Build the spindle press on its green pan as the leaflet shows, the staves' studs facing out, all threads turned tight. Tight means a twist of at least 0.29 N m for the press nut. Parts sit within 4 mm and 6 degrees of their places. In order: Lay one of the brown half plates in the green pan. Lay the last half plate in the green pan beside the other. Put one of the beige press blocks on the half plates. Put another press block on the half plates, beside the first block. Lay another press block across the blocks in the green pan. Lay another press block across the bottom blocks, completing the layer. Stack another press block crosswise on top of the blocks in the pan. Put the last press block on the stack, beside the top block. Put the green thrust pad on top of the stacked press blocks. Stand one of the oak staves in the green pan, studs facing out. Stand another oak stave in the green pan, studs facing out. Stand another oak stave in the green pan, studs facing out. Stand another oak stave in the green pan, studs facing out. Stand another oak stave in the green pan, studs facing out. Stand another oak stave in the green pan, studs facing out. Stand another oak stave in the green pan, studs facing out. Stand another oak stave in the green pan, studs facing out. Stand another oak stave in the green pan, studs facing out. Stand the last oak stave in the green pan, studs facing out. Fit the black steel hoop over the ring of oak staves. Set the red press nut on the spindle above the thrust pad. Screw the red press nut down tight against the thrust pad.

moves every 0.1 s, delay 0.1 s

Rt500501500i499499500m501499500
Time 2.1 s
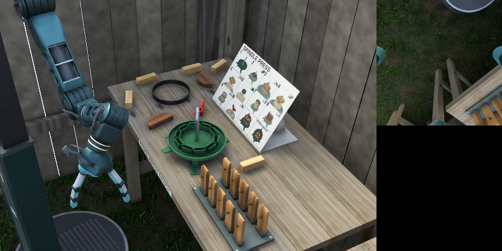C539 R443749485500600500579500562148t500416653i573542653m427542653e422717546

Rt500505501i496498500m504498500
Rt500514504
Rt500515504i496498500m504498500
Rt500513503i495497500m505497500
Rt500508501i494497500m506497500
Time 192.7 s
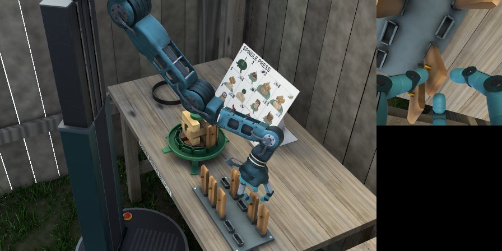C539 R564791519516598508589482542034t500474652i522513652m478513652e514715553

hold
Rt500504502
Rt500507500i496498501m504498501
Rt500508499i496497500m504497500
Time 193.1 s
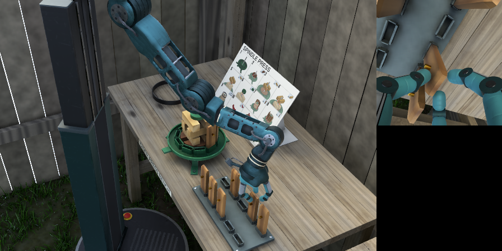C539 R564791519516598508589482542026t500479654i519511653m482511653e514715553

Rt500508498i495497499m505497499
Rt500507497i494497498m506497498
Rt500511496i493496498m507496498
Rt500511496
Rt500512495i493496497m507496497
Rt500513494i492495496m508495496
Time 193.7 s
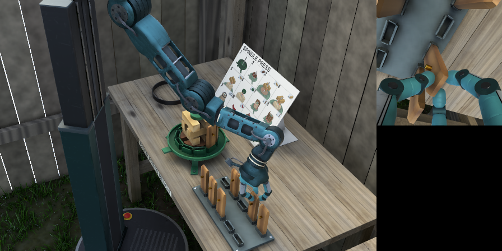C539 R564791519516598508589482542016t500485654i515509654m485508654e514715553

Rt500514493
R500498500t500515492
R500490500
R500482500499501499500
R499482501497506497500
R499487504494512493500
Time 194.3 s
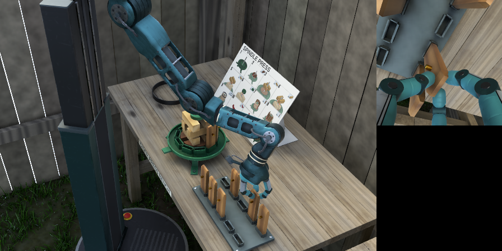C539 R564787519516598507589482542016t500485653i515508654m485508654e513717554

R498493513492517488500
R497497523492520485500
R496499537493521482500
R495499548494521480500
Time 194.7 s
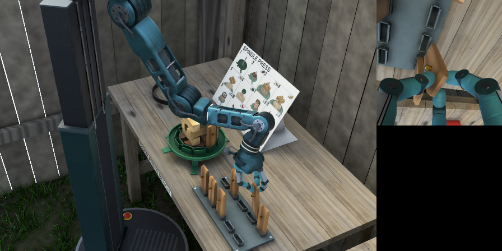C539 R563784524531595491593471523016t500485653i515508654m485508654e502726562

R492495557495524479500
R488490562497526479500
R483487562500527480500
R480485560504527481500
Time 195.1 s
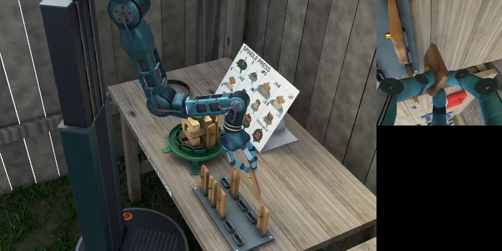C539 R560781547551580470584445495016t500485653i515508654m485508654e482737577

R478483560509525484500
R478483561514521487500
R481483562518515490500
R484483562521509493500
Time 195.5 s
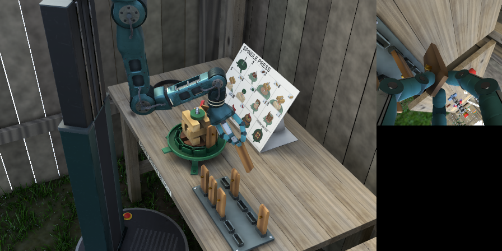C539 R551774572555572458561431461016t500485653i515508654m485508654e467739582

R486482562522503497500
R487482563523499500500
R487481563523497502500
R485481562522496504500
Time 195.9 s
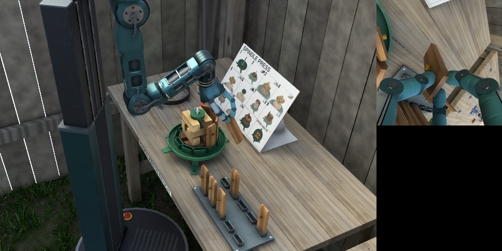C539 R544767600557579477553444437016t500485653i515508654m485508654e463739582

R482482561521497508500
R478486560519500512500
R472497553513509519500
R468508543507518525500
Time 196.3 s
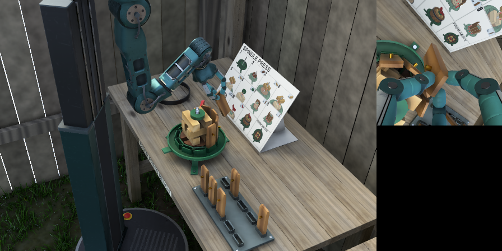C539 R534760626548588503560471425016t500485653i515508654m485508654e468739585

R467519525500527525500
R469526507495533523500
R475525495493532517500
R483519490493526510500
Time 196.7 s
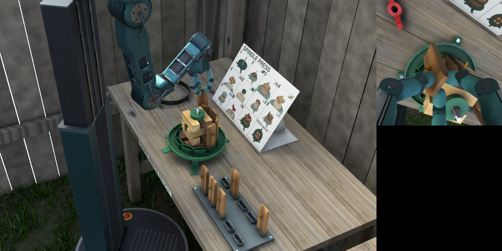C539 R519768637514599493535489407016t500485653i515508654m485508654e470738588

R491511492496515504500
hold
hold
hold
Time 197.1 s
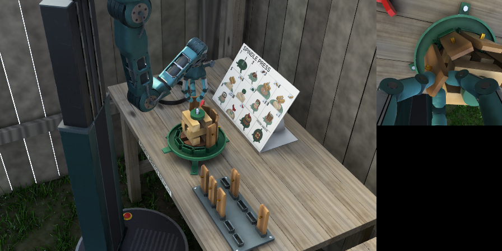C539 R514773634502599485512485402016t500485653i515508654m485508654e468739586

hold
hold
R500501498499499500500
R500502496497499499500
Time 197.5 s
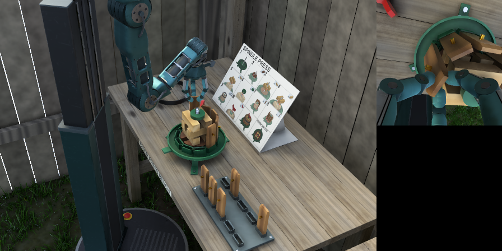C539 R514773634503599485512485402016t500485653i515508654m485508654e468739586

R500503496
R500504497499500500500
R500505499
R500505500
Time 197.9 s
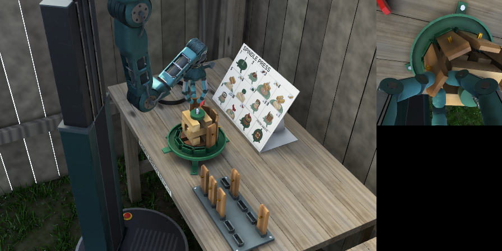C539 R514774633503598482513482403016t500485653i515508654m485508654e467739586

R500506500
R499507499
R499506499
R500504500
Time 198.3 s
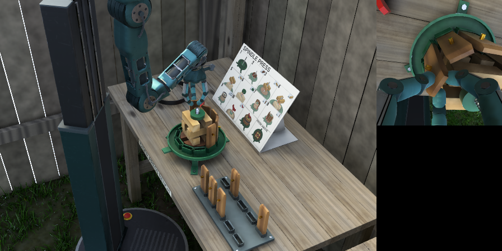C539 R514777632503598482513482403016t500485653i515508654m485508654e467739586

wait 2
R500500500
hold
R500500500t500497498
Rt500496499
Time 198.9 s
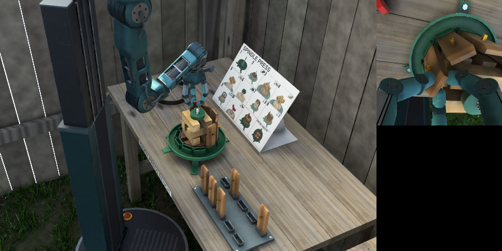C539 R514778632503598482513482403016t500485653i515508654m485508654e466739585

Rt500496499i494496497m506496497
Rt500495499i500499500m500499500
Rt500495499i505500502m496500502
Rt500495499i499499499m501499499
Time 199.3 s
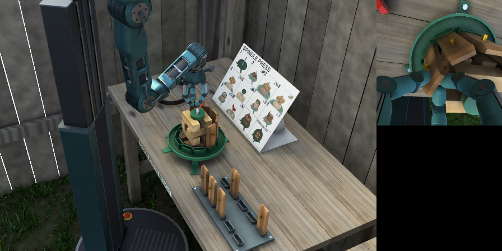C539 R514778632503598482513482403012t500478653i509505651m491505651e466739585

Rt500498501
Rt500501500
Rt500503500
Rt500502500
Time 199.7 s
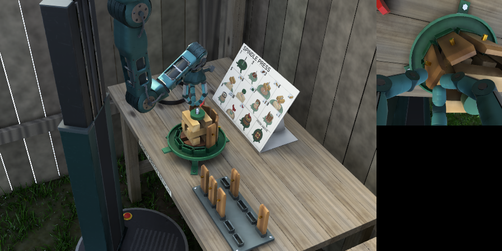C539 R514778632503598482513482402014t500474653i509505650m492505650e466739585

hold
hold
hold
hold
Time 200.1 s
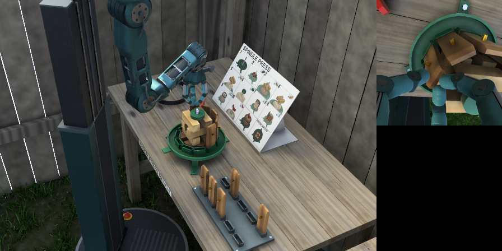C539 R514778632503598482513482402012t500476653i508505650m492505650e466739585

hold
R500490499502496498500t500502500i511506502m489506502
R501479496505493495500t500499500i514508502m486508502
R507471484508496494500
R514470469509502496500
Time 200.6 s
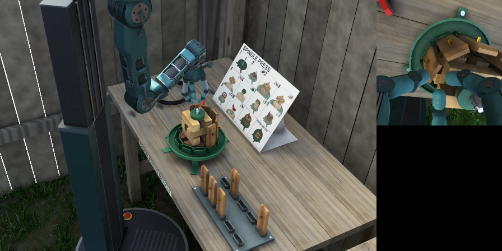C539 R515772631509599488518486403026t500476653i518510652m482510652e465739584

R521476456507511499500t500499500
R526484448504519502500
R529494443502522502500
R531502442500523501500
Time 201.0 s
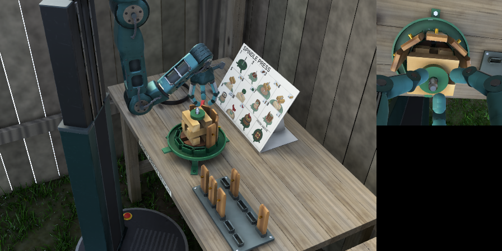C539 R524763612508600496499496400034t500475653i522513652m478513652e464739583

R531509442499521500500
R531514442498519499500
R531516442498518498500
R530517441498518497500
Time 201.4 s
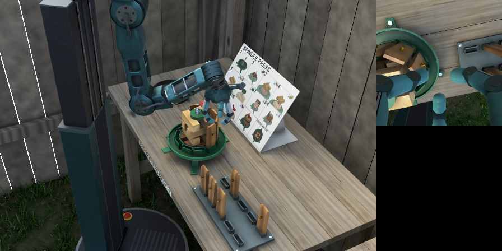C539 R537767588507600494470496405034t500475653i522513652m478513652e469739581

R528517440498518497500
R525516439499518498500
R524513438501518497500
R523512437502518496500
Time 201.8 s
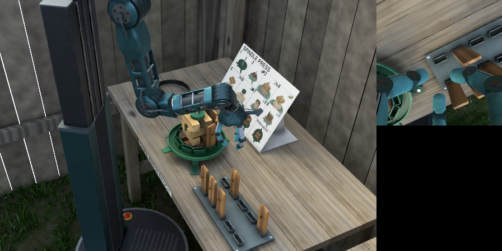C539 R549774562508599492446497416034t500475653i522513652m478513652e476738577

R522513437503518496500
R522513437503517495500
R522513437503517494500
R521514437502516493500
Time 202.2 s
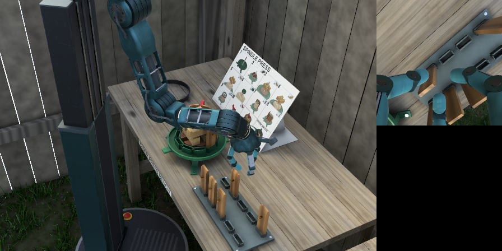C539 R558779535513599494427506432034t500475653i522513652m478513652e484735567

R519514440501516493500
R517512444501515494500
R513509455500512495500
R509506468499509496500
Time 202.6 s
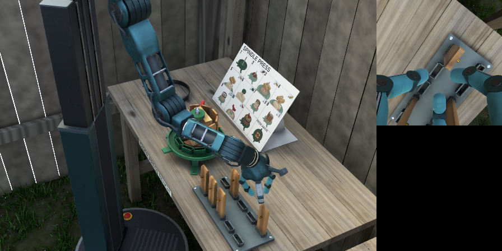C539 R566784510521598494415515450034t500475653i522513652m478513652e491729554

R505504483499505498500
hold
hold
hold
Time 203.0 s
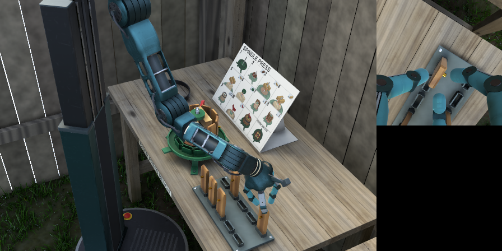C539 R568785504523597492412517455034t500475653i522513652m478513652e494726549

hold
R500509500
R500517500
R500518500
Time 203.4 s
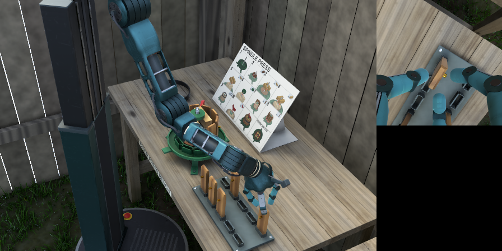C539 R568788504523597492412517455034t500475653i522513652m478513652e494726549

R500514500
R500508500
hold
hold
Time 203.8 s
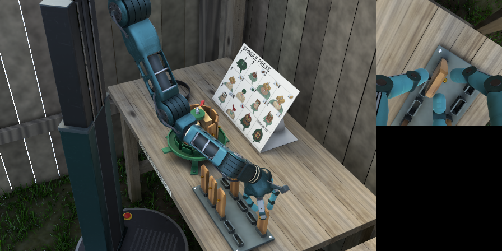C539 R568793504523597492412517455034t500475653i522513652m478513652e495725548

hold
Rt500504502i496498501m504498501
hold
Rt500504502
Rt500508499i496498500m504498500
Rt500509498i496497500m504497500
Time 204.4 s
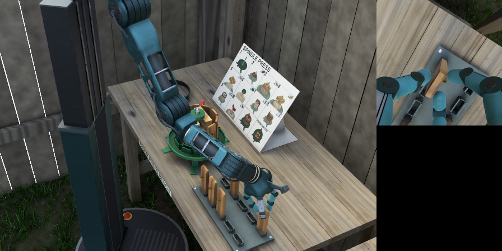C539 R568793504523597492412517455026t500479655i519511653m481511653e495725548

Ri495497500m505497500
Rt500507497i495497499m505497499
Rt500510496i494497499m506497499
Rt500512495i493496497m507496497
Ri493496497m508496497
Rt500513494i492495496m508495496
hold
R500498500
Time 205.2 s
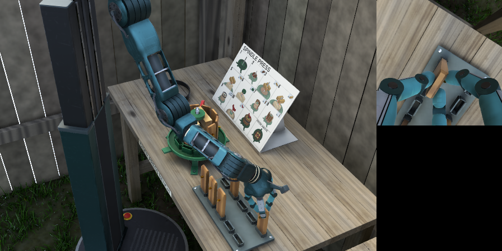C539 R568793504523597492412517455017t500485654i515509654m485509654e495725548

R500489500
R500480500499499499500
R500479502491490500500
R499483506483480501500
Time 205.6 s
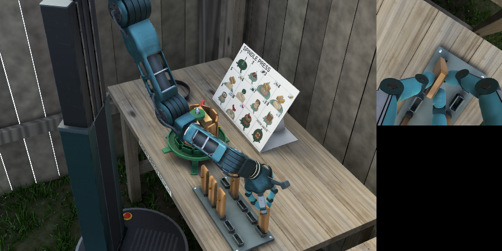C539 R568787504523597490413516453017t500485654i515509654m485509654e494726549

R498486517477469503500
R495488529474461504500
R491489540475456505500
R487490548477454507500
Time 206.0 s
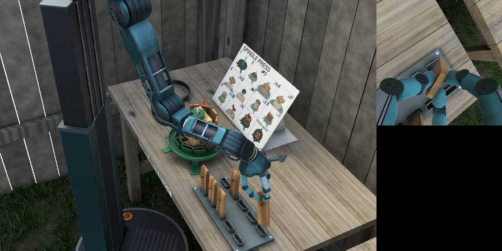C539 R566781512530591470446490416017t500485654i515509654m485509654e491730557

R484492554478454507500
R482493558479454506500
R480493561480453504500
R479492562480452502500
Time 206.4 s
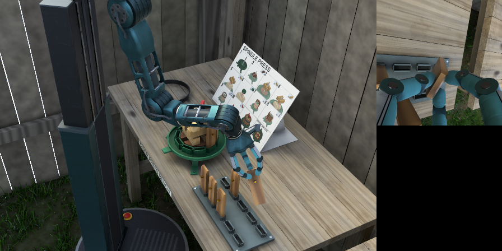C539 R560777536545583466511457410016t500485654i515509654m485509654e482736570

R479492562480452500500
R479491562481452498500
R478489561482452497500
R478487560483452496500
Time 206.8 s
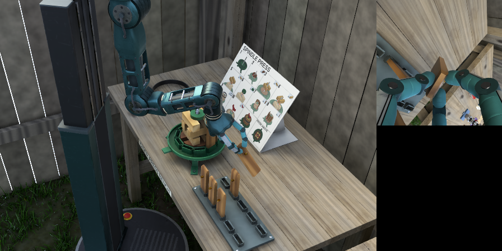C539 R551773563565574483561436454016t500485654i515509654m485509654e466739581

R478486560485451496500
R478486560486450495500
R477486561487450495500
R476486561488450495500
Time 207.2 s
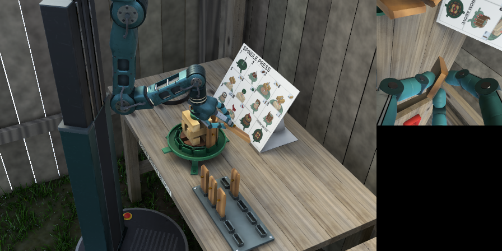C539 R541767590570569517566428520016t500485653i515509654m485509654e452738582

R473487558488450494500
R471488555488450494500
R468490550487450494500
R465492544486450494500
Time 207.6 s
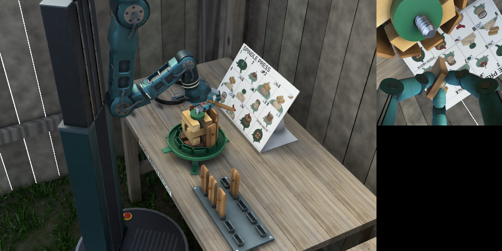C539 R529761615550570550526433569016t500485653i515509654m485509654e448738577

R462494534484451493500
R462497525483452492500
R463502514480453493500
R465507505476455493500
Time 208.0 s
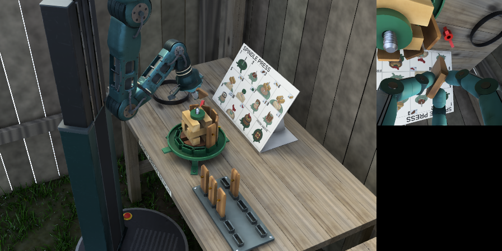C539 R512760629519581556463453580016t500485653i515509654m485509654e451738573

R470513497473457494500
R474518491470459495500
R479521486467462495500
R484522484467465495500
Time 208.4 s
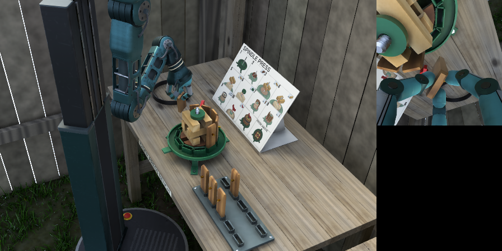C539 R499767626501597523416488553016t500485653i515509654m485509654e455738570

R489518485470471496500
R493513487476479497500
R496507492486489498500
R499503497
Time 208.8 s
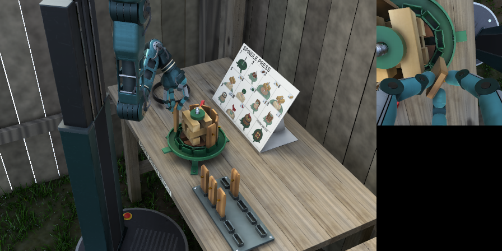C539 R495774618506598483402509518016t500485653i515509654m485509654e459738570

hold
R500500500501500501500
hold
R500500500500500500500
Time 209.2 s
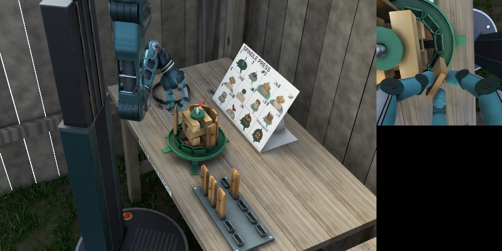C539 R494774618505598482402509517016t500485653i515509654m485509654e460738570

hold
hold
R503501500
R506502500
R506503500
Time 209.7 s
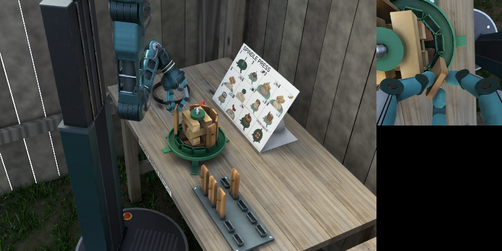C539 R495774618506598482402509517016t500485653i515509654m485509654e460738570

R503503500
R501504500
R500506499
R500507499
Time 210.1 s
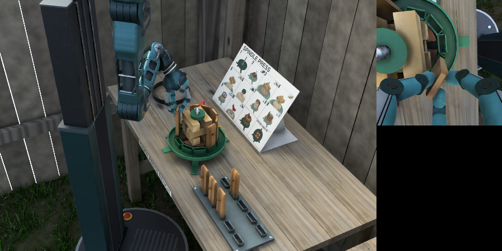C539 R497776618506598482402509517016t500485653i515509654m485509654e459738570

R500507500
R500505500
hold
hold
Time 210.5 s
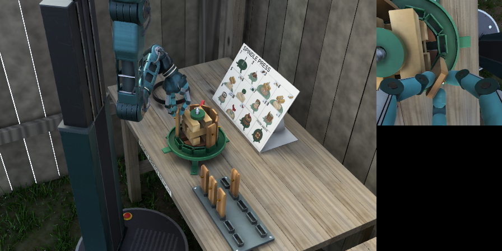C539 R497779618506598482402509517016t500485653i515509654m485509654e459738570

hold
Rt500506498i504502500m496502500
Rt500508497
R500500500t500511496
Rt500512494i504502499m496502499
Rt500513494i504502499m496502499
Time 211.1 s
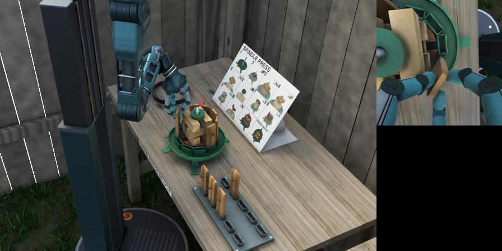C539 R497779618506598482402509517021t500486653i519511654m482511654e459738569

Rt500513493m496502499
hold
Rt500498501i500500501m501499501
Rt500494503i498499501
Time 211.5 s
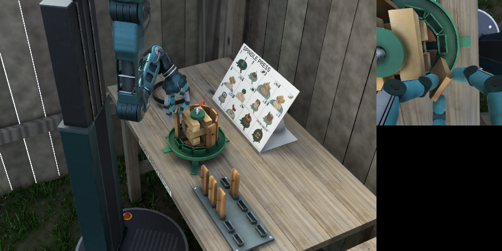C539 R497779618506598482402509517027t500491651i525514654m475514653e459738569

Rt500490504i496498501
Rt500492503m504498501
Rt500498500i499500499m502499500
Rt500504498i502501499m500500499
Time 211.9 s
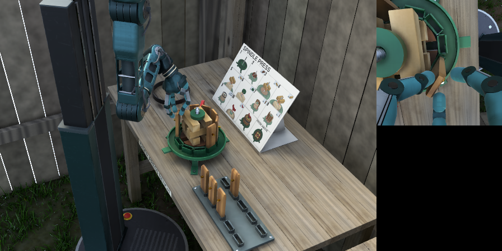C539 R497779618506598482402509517028t500483654i522513655m478513654e459738569

Rt500509496m499501499
Rt500506498i502501499m498501499
Rt500502500i502501499m498501499
Rt500498501
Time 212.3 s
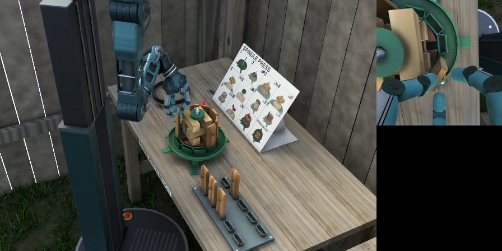C539 R497779618506598482402509517025t500490652i524514654m478513654e459738569

hold
Rt500497500i498499500m502499500
R500494500502502501500t500487500i497498500m501499500
R501485499506507502500t500487500
